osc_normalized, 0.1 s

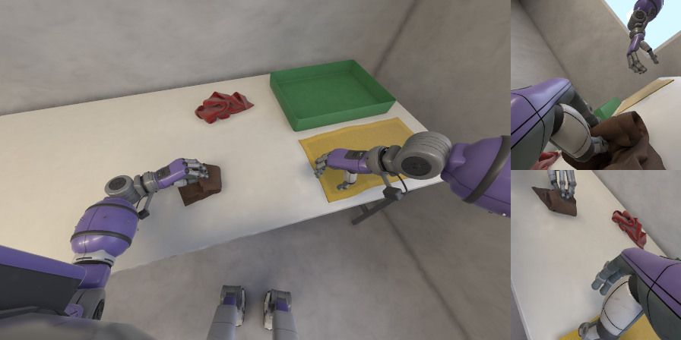R 398 -188 102, 0 0 -100, 57 82 0, 51, tips 15 14 124, 21 80 125, 4 80 125, -12 80 121. L 409 202 48, 39 -64 -67, -34 58 -74, 5, tips 15 -31 125, 22 -52 126, 3 -50 127, -13 -48 122. Base. Head 5 58. Camera 124 6 565, 53 5 -85, 9 -100 0

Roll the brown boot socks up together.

[0.000, 0.000, 0.000, 0.000, 0.000, 0.000, -0.06, 0.000, 0.000, 0.000, 0.000, 0.000, 0.000, 0.000, 0.000, 0.000, 0.000, 0.000, 0.000, -0.002, 0.009, -0.003, 0.065, 0.046, 0.000, 1.00, 0.000, 0.000, 0.000, 0.000, 0.000, 0.000, 0.000, 0.000, 0.000, 0.000, 0.000, 0.000, 0.000, 0.000, 0.000, 0.000, 0.000]
